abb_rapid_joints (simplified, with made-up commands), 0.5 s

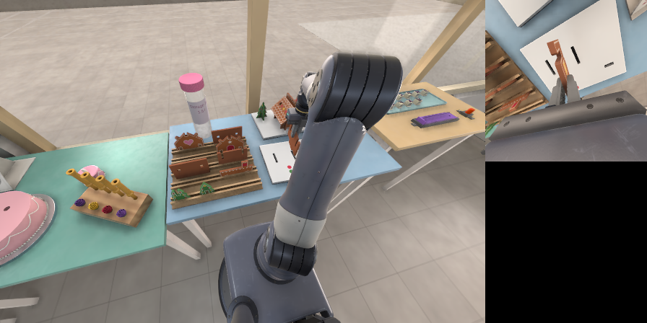R joints 28 30 80 1 71 -16, 466 -214 173, 0 1 -100, -21 -98 -1, 8. Torso joints 517. Base. Head -14 53. Camera 13 135 668, 58 -14 -80, -24 -97 0
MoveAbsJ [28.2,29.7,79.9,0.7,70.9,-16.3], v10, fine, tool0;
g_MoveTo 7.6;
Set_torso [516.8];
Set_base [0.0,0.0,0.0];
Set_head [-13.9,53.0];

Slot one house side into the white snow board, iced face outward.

MoveAbsJ [31.8,36.2,80.8,0.4,63.1,-29.1], v150, fine, tool0;
g_MoveTo 4.9;
Set_base [0.0,0.1,0.0];
